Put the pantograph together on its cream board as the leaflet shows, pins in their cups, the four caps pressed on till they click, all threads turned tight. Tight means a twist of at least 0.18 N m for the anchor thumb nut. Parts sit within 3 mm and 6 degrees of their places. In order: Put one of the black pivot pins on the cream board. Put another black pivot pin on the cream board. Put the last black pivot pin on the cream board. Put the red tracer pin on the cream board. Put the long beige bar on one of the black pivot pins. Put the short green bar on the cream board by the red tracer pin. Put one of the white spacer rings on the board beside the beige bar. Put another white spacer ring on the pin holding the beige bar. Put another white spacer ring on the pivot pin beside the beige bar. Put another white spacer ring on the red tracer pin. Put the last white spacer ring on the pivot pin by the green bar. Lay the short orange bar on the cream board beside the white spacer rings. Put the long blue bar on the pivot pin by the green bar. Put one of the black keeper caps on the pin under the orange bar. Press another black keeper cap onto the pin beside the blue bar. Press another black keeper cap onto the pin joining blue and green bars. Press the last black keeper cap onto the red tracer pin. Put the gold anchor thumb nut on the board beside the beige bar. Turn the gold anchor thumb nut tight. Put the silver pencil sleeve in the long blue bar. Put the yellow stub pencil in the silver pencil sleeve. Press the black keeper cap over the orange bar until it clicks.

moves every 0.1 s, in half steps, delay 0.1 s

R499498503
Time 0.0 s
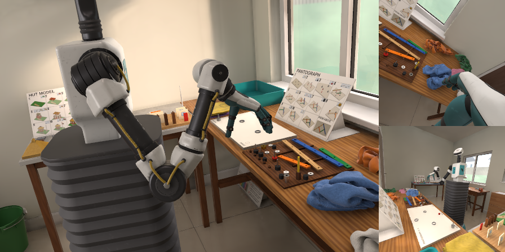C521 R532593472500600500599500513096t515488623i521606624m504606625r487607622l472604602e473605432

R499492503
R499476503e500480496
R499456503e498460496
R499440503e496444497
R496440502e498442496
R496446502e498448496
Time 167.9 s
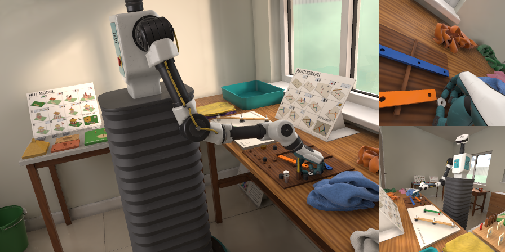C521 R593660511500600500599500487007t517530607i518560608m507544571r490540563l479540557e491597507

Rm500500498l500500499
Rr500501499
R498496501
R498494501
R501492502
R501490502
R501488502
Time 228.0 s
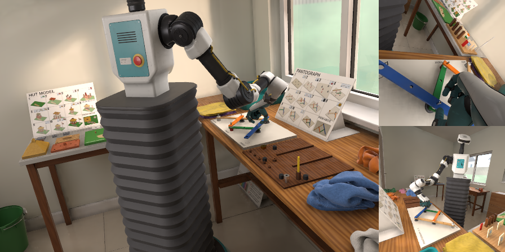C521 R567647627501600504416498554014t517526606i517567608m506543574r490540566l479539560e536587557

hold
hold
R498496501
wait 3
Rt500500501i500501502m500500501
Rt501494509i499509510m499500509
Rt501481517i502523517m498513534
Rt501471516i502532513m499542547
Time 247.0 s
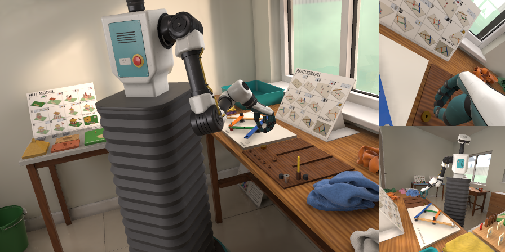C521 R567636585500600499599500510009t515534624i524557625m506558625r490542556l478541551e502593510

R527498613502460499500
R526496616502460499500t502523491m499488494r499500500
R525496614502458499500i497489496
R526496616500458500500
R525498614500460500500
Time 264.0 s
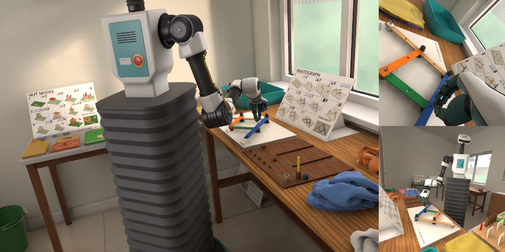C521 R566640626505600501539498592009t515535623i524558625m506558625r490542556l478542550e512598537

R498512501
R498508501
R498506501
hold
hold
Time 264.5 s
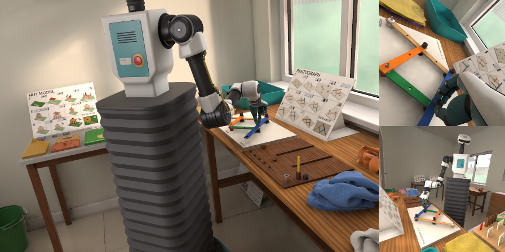C521 R566642626505600501538498592009t515535623i524558625m506558625r490542556l478542550e512598537

R498498501
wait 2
R498502501
R498506501
R498510501
R498512501
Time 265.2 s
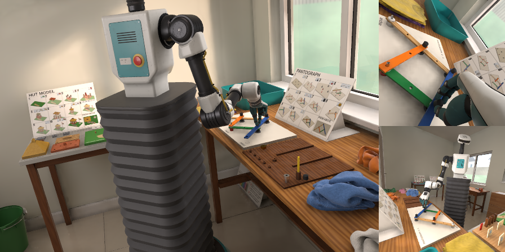C521 R566644626505600501538498592009t515535623i524558625m506558625r490542556l478542550e511598537

R498512501
R497514499t502521492i497487495r499501500
R499516498
R499518498
hold
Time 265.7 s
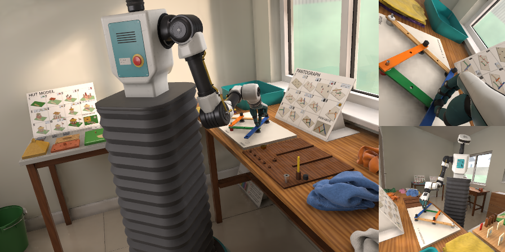C521 R566645626506600502538496592008t514535623i523558625m506558624r490543556l478542550e511598537

R496516497m500491497
hold
R496514497
hold
R497510499t502511497i499493498m500495498
R496500497t500499500i500499500m500499500
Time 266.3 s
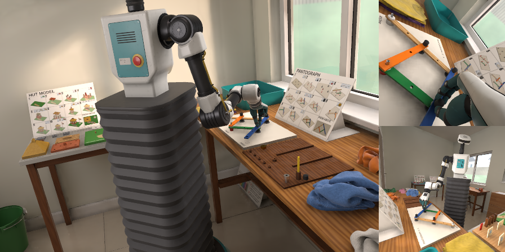C521 R566646626506600502538496592008t514535624i523558625m506558624r489543556l478542550e511598537

R496496497t500498500i500502500m500502500
R497496499t500496500i500504500m500505500
Rt500497500i500505500m500505500
Rt500497500
R498494501i500503500m500502500r500499502l500499501
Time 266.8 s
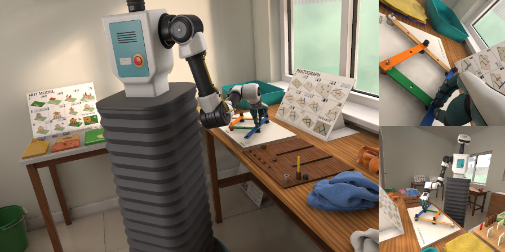C521 R566645626505600501538498592018t513530624i524563625m506563625r489543556l478542550e511598537

R498492501t501499500m500502500r500498503l500499503
R498480501t501498500i500502500m500503500r501497505l501498506
R498462501500498500500i500502500r500499506l501499504
R506442495500494500500t501498501r500500504
R521432483499486503500r500501503l500500502
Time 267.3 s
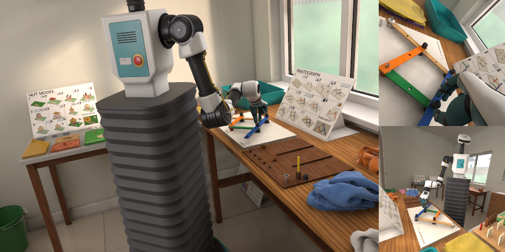C521 R566641626505600501538497593023t514528624i524566625m506566625r490541562l478540556e512598537

R544442466499480503500r500500502
R568464448498474505500r500500502
R585486437498472505500l500500502
R589494436498472505500r500499501
R579496443500476504500m501501501r500499501
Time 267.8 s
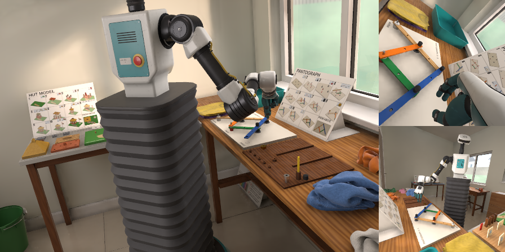C521 R582632614502600500518500598025t515527625i524567625m506566625r490541565l478540559e539583520

R565496449499480503500l501500501
R544496466501488502500
R523496483l501499501
hold
hold
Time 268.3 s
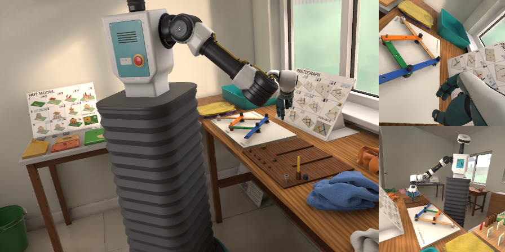C521 R592632606500600500509500600025t515527625i524567625m507567626r490540566l479539560e550572515

hold
B500500497
B500500489
B500500477
B500500464
B500500452
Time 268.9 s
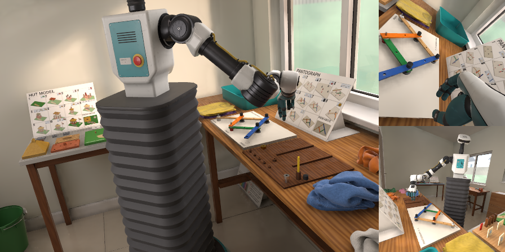C521 R594632600500600500513500599025t515527625i524567625m507567626r490540566l479539560e547572509

B500500442
B500500433
B500500426
B500500422
B500500420
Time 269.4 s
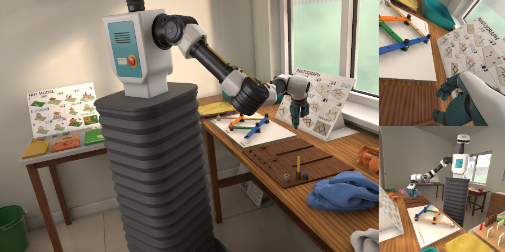C521 R599632571500600500533500594025t515527625i524567625m507567626r490540566l479539560e536572492

B500500419
B500500422
B500500425
B500500432
B500500440
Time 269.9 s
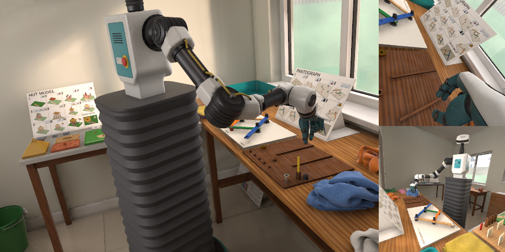C521 R596632529500600500558500581025t515527625i524567625m507567626r490540566l479539560e513572471

B500500451
B500500462
B500500474
B500500487
hold
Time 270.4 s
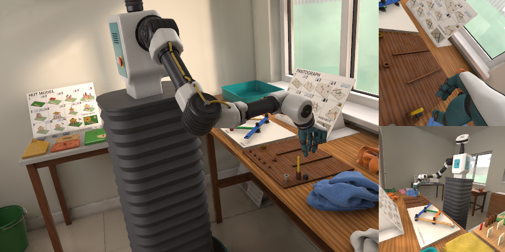C521 R589632505500600500571499571025t515527625i524567625m507567626r490540566l479539560e498572462

hold
R495518504 B500500500
R492540506
R487564506
R488572508
